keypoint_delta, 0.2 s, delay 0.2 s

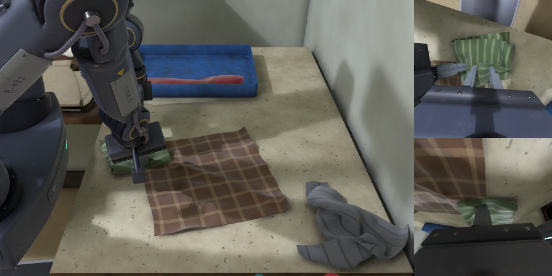R -141 591 734, 0 85 52, -95 16 -25, 0. L -165 560 797, 0 99 -15, -19 15 97, 28. Base. Camera 611, 0 59 81, 100 0 0

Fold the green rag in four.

R500501501504498501495500499 L500500500502500496500501505
